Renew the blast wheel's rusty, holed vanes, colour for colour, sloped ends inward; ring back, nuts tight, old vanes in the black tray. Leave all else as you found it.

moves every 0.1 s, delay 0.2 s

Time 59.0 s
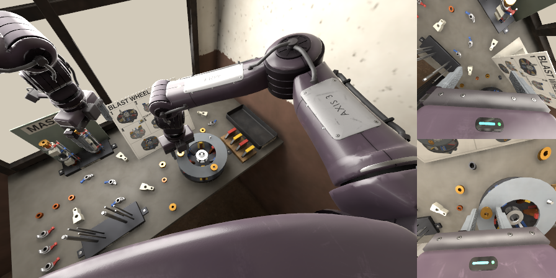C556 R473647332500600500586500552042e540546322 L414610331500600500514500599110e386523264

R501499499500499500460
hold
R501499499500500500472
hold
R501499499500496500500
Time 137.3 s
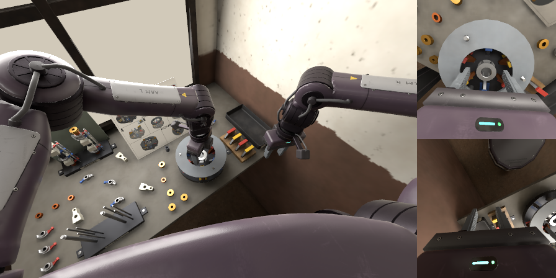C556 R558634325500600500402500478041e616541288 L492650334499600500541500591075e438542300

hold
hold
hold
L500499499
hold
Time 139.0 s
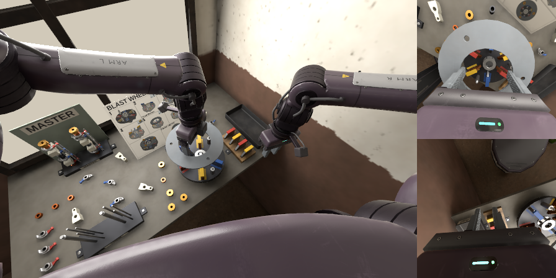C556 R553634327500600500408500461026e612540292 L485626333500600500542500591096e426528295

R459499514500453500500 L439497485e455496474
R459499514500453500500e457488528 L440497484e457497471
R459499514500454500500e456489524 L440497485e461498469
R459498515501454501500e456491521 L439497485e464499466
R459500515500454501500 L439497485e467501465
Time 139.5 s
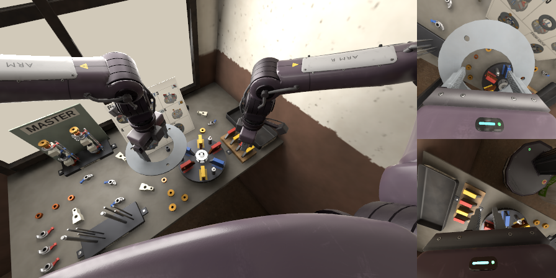C556 R529634336500600500478500402026e588532312 L449625325500600500542500591096e396524277

R461505514500456500500 L440497486e471503465
R467511512501461500500 L444497487e474510467
R480517507501476501500 L456496489e479513473
R493521502500490501500 L470496491
R501514499 L487496496
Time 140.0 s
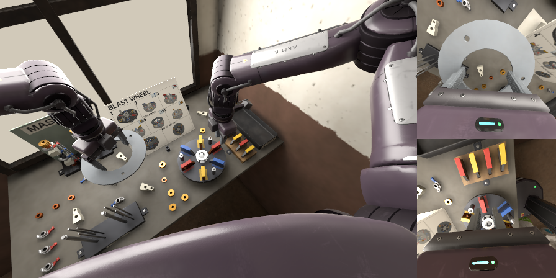C556 R509638344500600500554500416026e568531319 L417625318501600500542500591096e380528257

R503504499
hold
hold
R501499499
hold
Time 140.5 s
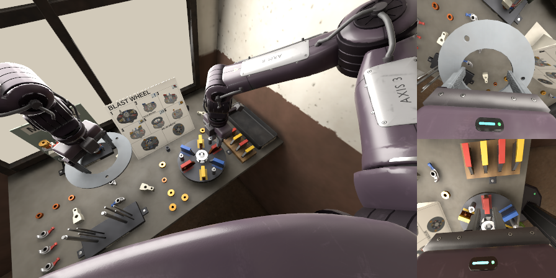C556 R508643345500600500558500418026e566533320 L411625317500600500542500591096e378529255

hold
R503499499
hold
hold
hold
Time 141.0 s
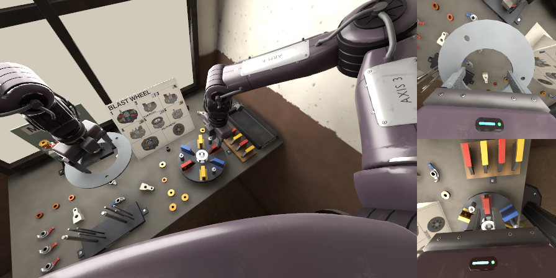C556 R508643345500600500558500418026e567533320 L411625317500600500542500591096e379529255

hold
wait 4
R502510498
R502520498
R502521499
R502517499
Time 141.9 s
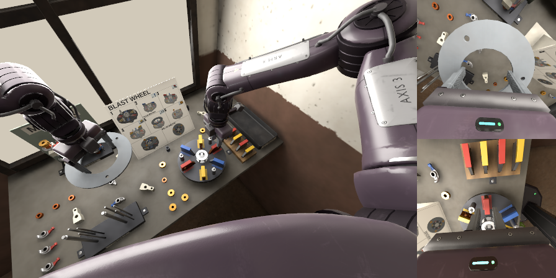C556 R508645345500600500558500418026e567534320 L411625317500600500542500591096e379529255

R501509499
hold
R502499499
hold
hold
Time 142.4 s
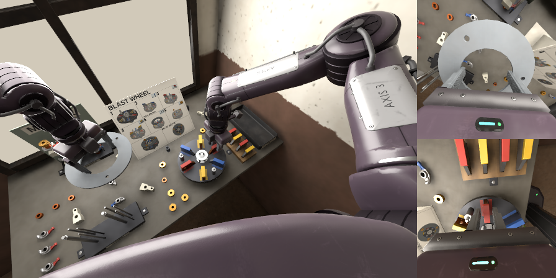C556 R508653345500600500558500418026e565539321 L411625317500600500542500591096e379529255

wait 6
R501499499500500500473
hold
hold
hold
hold
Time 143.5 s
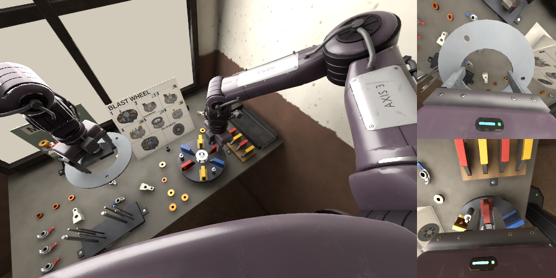C556 R509653345500600500558500418020e565539321 L411625317500600500542500591096e379529255

hold
R501498498
R501487498
R501473499
R502459499
R505450502
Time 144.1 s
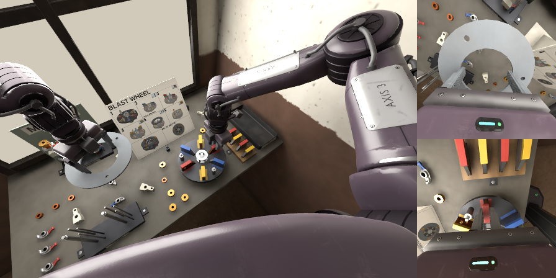C556 R508651344500600500558500418013e566537321 L411625317500600500542500591096e379529255

R517457514500503500500
R531472527500506500500
R541486537500507500500
R545495541500508500500e515509498
R546499542500509500500
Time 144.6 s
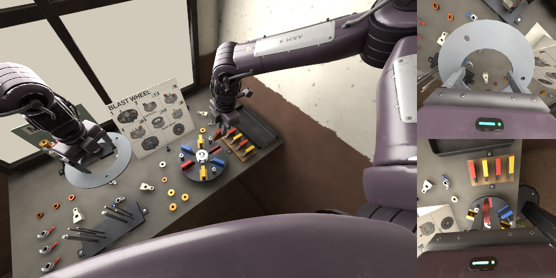C556 R518629353500600500553500415013e576527316 L411625317500600500542500591096e379529256

R546500541500509500500
R545499540501508500500
R542502538501508500500
R533517529501506499500
R521533518501503499500
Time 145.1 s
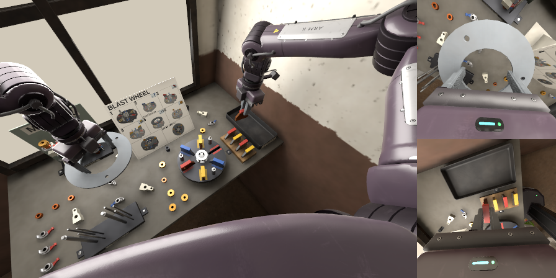C556 R540629374499600500540500408013e579530316 L411625317500600500542500591096e378529255

R510543507
R502545501501501500500
R500540498
R500532497
R500524497
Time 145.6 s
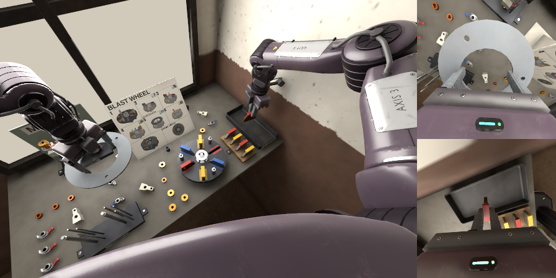C556 R550647384500600500534500406013e574543319 L411625316500600500542500591096e378529255

R500518498
R500509498
hold
hold
hold
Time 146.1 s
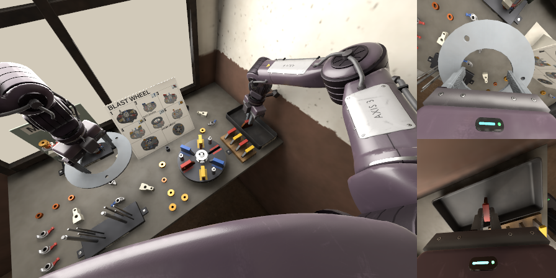C556 R550658385500600501534501406013e572550321 L411625317500600500542500591096e378529256

hold
hold
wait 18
R501499499500500500500
hold
hold
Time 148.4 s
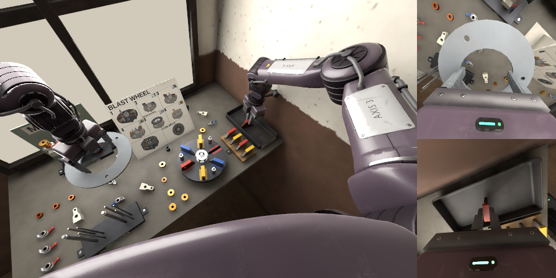C556 R550658385500600500534501406013e571550321 L411625317500600500542500591096e379529256

hold
hold
R501498498
hold
hold
hold
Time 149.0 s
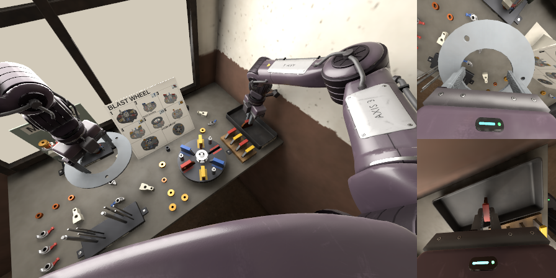C556 R550658384500600500534500406013e572550321 L411625317500600500542500591096e378529255

R501499498500500500514
hold
hold
hold
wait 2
R500495498
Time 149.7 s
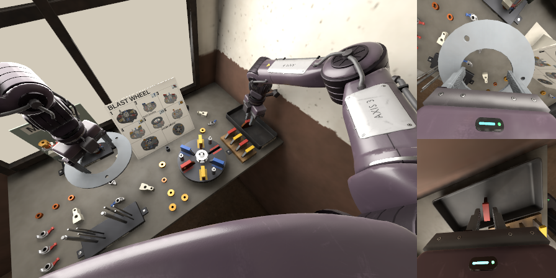C556 R550658384500600500534500406027e572550321 L411625317500600500542500591096e379529255

R499481496
R493471492500497500500
R477473480500491500500
R462482471500486500500
R454494467500484500500
R457506470500485500500
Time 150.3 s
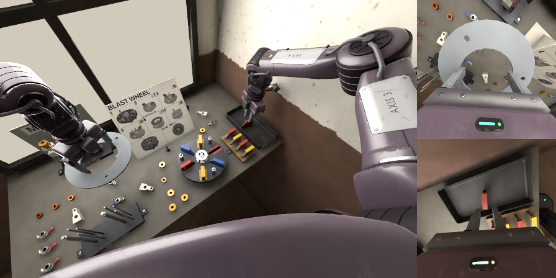C556 R543648379500600500542501409027e575541319 L411625316500600500542500591096e378529255

R475520481500491500500
R491527492
R500525498499499500500
R502518499
R502508498
